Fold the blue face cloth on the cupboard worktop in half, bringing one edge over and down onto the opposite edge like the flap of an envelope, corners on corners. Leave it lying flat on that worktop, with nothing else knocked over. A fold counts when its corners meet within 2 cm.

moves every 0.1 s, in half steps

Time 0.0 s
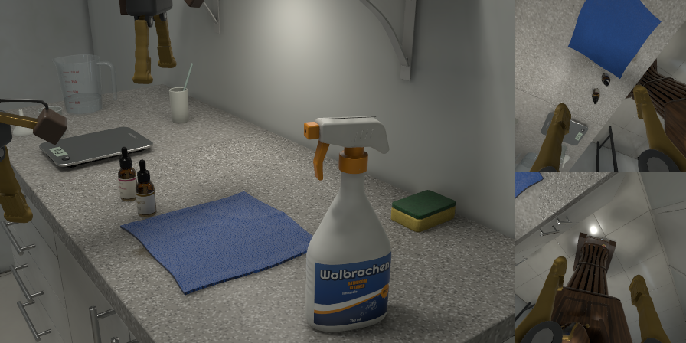C523 R431575380500600500482500402100e397511313 L457557487500600499482499402100e394487442

R496500500 L496500500500500500460
L499500490500496500500
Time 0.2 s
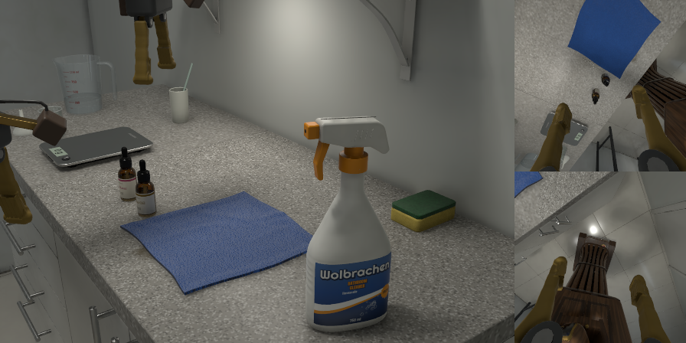C523 R431575380500600500482500402100e397511313 L457557487500600499482499402090e394487442

L504504474500492500500
R497498501 L514512446500482500500
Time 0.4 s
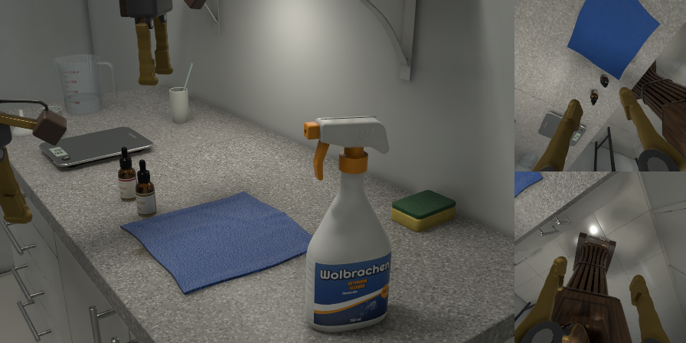C523 R431575380500600500482500402100e397511313 L458557485500600499485499401060e394487441

L524522418500474500500
L530532397500466500500
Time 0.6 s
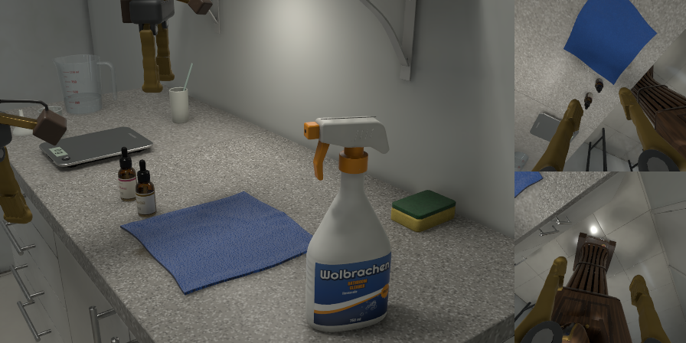C523 R431575380500600500482500402100e397511313 L460559478500600500493500400060e395489437

L534542382500460500500
L534550378500458500500e536540449
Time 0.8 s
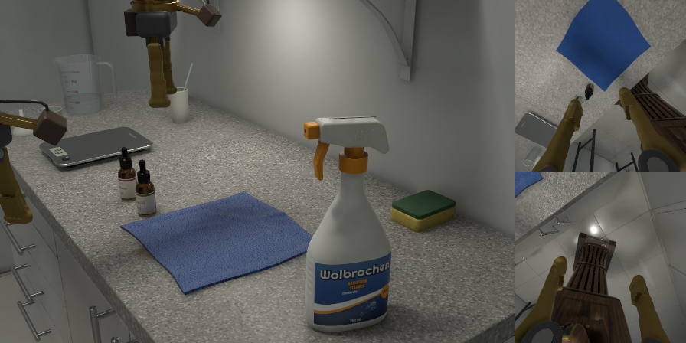C523 R431575380500600500482500402100e397511313 L463563468500600500504500400060e396491431

L534556378500458500478e534532471
L534562382498460499500e533526492
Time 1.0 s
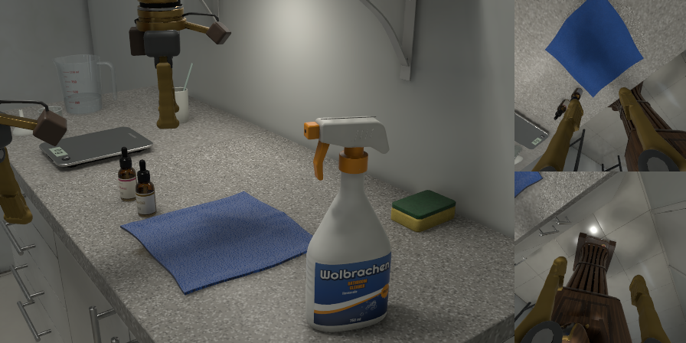C523 R431575380500600500482500402100e397511313 L466568458499600500516501401055e396493427

L532566386498462499500e540528499
L531576390499464497500e551532505
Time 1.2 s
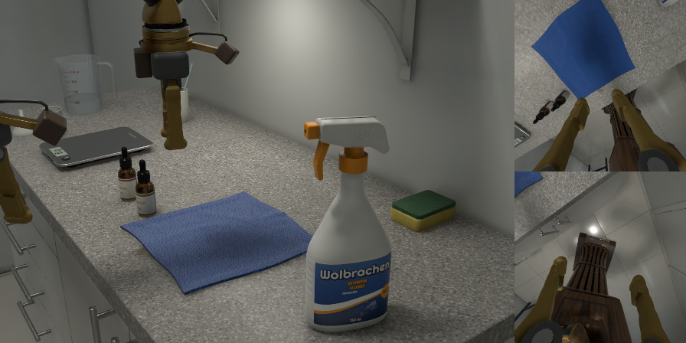C523 R431575380500600500482500402100e397511313 L469573449499600500527501404038e397494426

L529582398499466497500e559538507
L527592409499468497500e567544513
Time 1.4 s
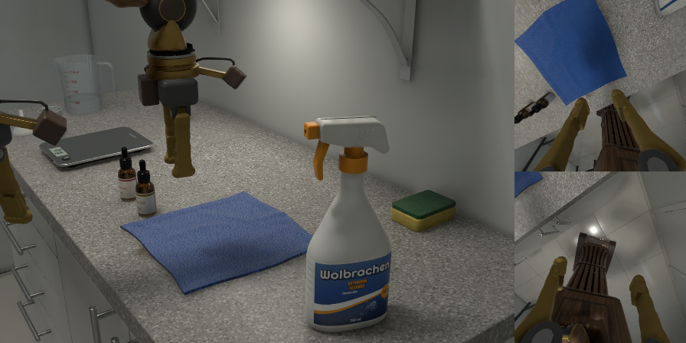C523 R431575380500600500482500402100e397511313 L472581440499600501536501407038e398495426

L524598418498468499500e575552515
L520604428498472499500e580560511
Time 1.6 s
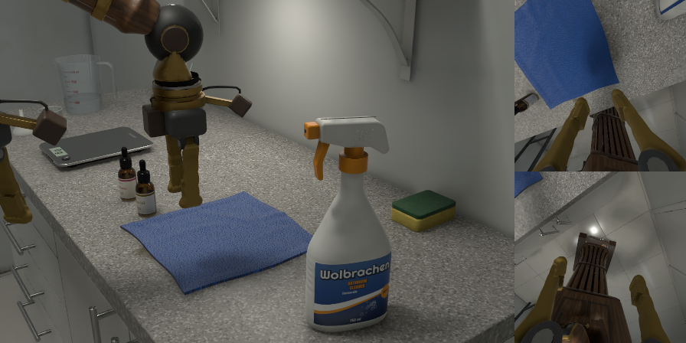C523 R431575380500600500482500402100e397511313 L474589433499600501545501410038e402497426

L517608440498476499500e581566509
L512606453498482499500e578572503
